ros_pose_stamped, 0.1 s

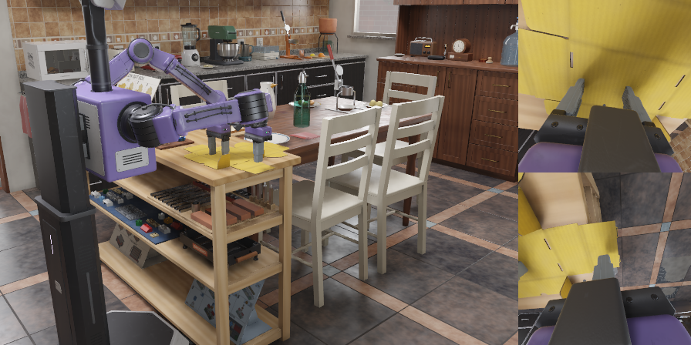R 531 -194 46, 0 1 -100, 1 -100 -1, 0. L 531 40 15, 0 0 -100, 0 -100 0, 72. Base. Camera -640 -1480 571, 64 70 -32, 74 -68 -1
right_pose: {position: {x: 0.5309, y: -0.1936, z: 0.0458}, orientation: {x: -1.000, y: -0.006, z: 0.001, w: 0.003}}
right_gripper: {position: 0.0000}
left_pose: {position: {x: 0.5308, y: 0.0403, z: 0.0149}, orientation: {x: 1.000, y: 0.001, z: 0.001, w: 0.000}}
left_gripper: {position: 0.0720}
base: {forward: 0.0000, left: 0.0000, turn_left: 0.000}

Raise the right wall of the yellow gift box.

right_pose: {position: {x: 0.5418, y: -0.2396, z: 0.0266}, orientation: {x: -1.000, y: -0.006, z: 0.001, w: 0.001}}
left_pose: {position: {x: 0.5306, y: 0.0405, z: 0.0085}, orientation: {x: 1.000, y: 0.002, z: -0.001, w: 0.001}}
left_gripper: {position: 0.0724}
base: {forward: 0.0002, left: 0.0000, turn_left: 0.000}
